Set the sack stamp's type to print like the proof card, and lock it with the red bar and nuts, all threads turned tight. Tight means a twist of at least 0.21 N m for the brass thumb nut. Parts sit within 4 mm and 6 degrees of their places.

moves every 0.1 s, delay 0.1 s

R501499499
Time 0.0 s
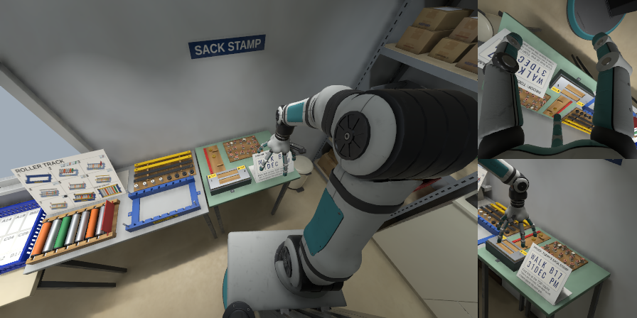C552 R544649368500600500400500496158t500410647i585472647m553573647r447573647l415472647e545531282

B503498504
B509492515
B519484530
B528477544
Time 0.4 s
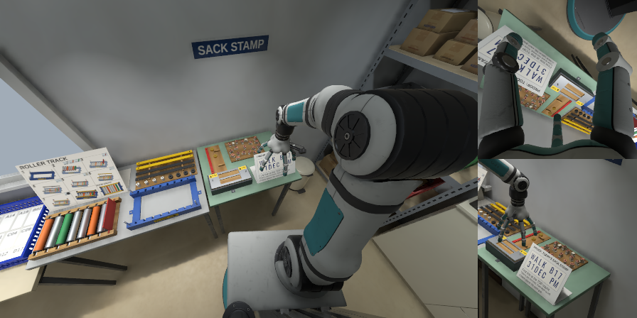C551 R545648368500600500400500496158t500410647i585472647m553573647r447573647l415472647e546531282

B536472556
B541468565
B545465570
B547464573
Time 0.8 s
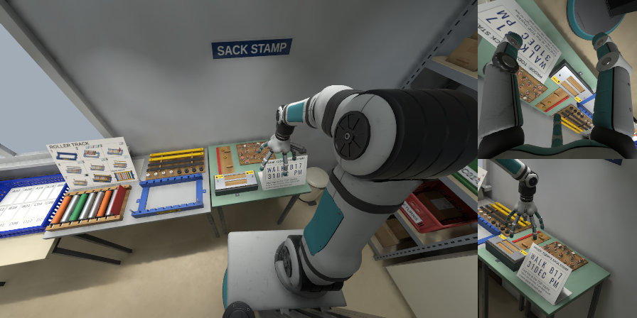C552 R544649368500600500400500496158t500410647i585472647m553573647r447573647l415472647e545531280

B546465572
B543468567
B537472559
B530476548
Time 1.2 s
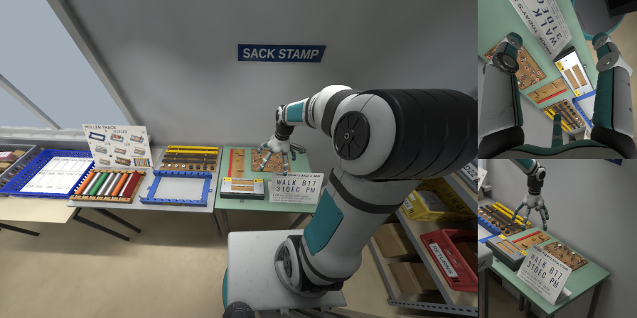C552 R544649368500600500400500496158t500410647i585472647m553573647r447573647l415472647e544531280

B522482535
B513490521
hold
hold
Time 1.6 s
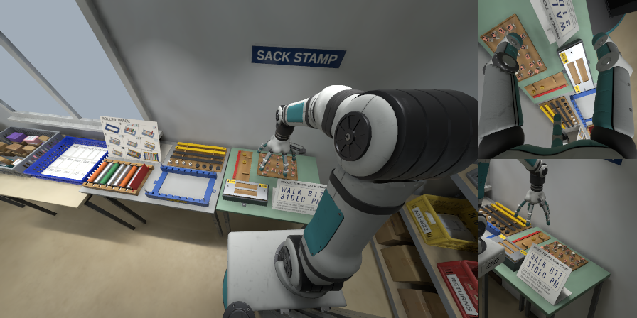C552 R544649367500600500400500496158t500410647i585472647m553573647r447573647l415472647e545531281

hold
hold
hold
hold
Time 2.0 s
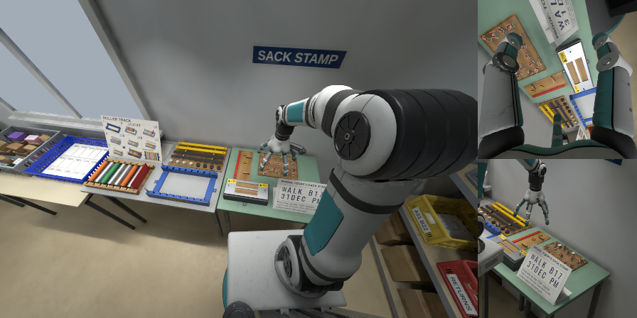C552 R544649368500600500400500496158t500410647i585472647m553573647r447573647l415472647e546531282

hold
hold
R507487499500507500500
R515474500500515500500
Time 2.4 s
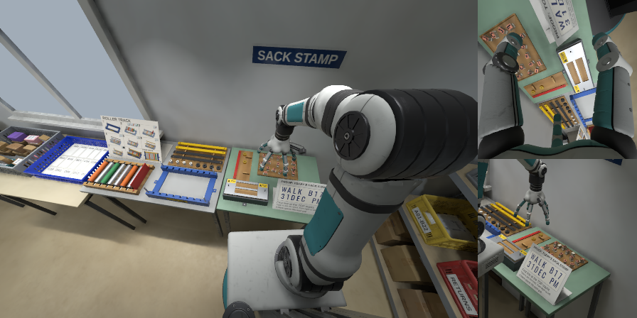C552 R544648368500600500400500497158t500410647i585472647m553573647r447573647l415472647e546531282

R523469501501527500500
R528473501500538500500
R532489501500542500500
R533508502500541500500
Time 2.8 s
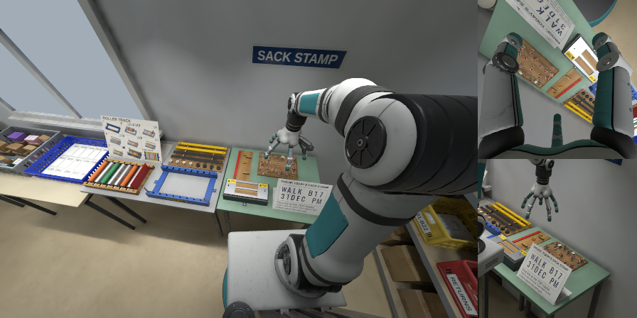C552 R554637369500600500409500541158t500410647i585472647m553573647r447573647l415472647e547530278

R528523502500531500500
R522528501500519500500
R512519500500509500500
R504506499
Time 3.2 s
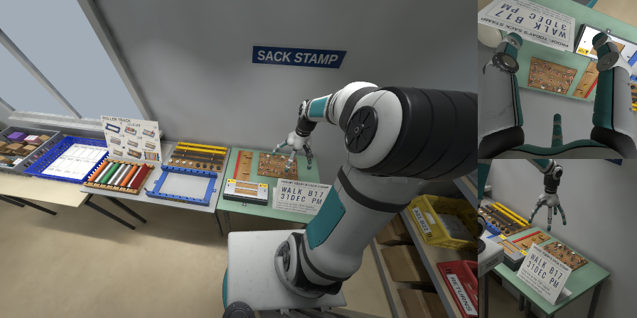C552 R565646370499600500433500574158t500410647i585472647m553573647r447573647l415472647e550531283

hold
R500499498
hold
hold
R501499499
